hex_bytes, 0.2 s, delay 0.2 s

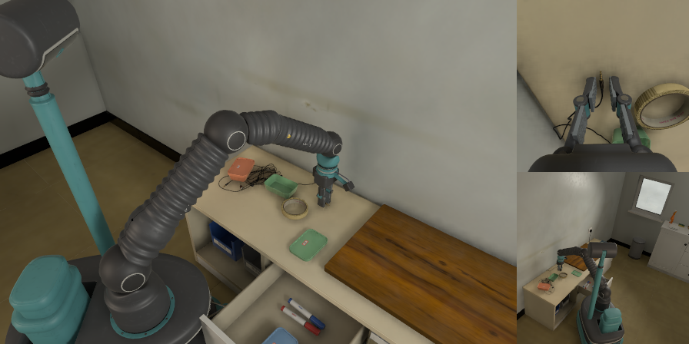R 190 866 950, 0 100 0, -74 0 -67, 18. Camera 1282, -3 61 79, 100 4 0

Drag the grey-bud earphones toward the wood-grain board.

800800800800800800FFF
